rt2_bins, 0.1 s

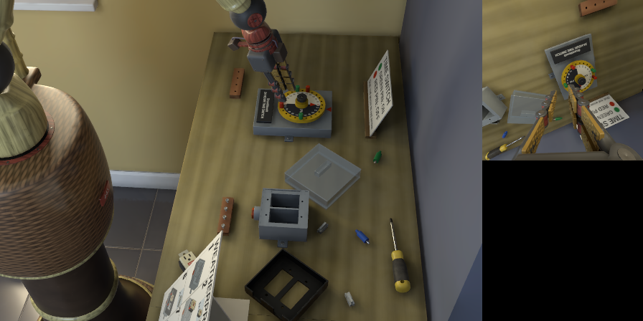R 592 336 1037, 27 16 -95, 23 95 22, 26. Base. Camera 699 -813 2055, -13 66 -74, 99 14 -5

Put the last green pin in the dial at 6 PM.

0 122 124 132 131 122 128 205 128 128 128
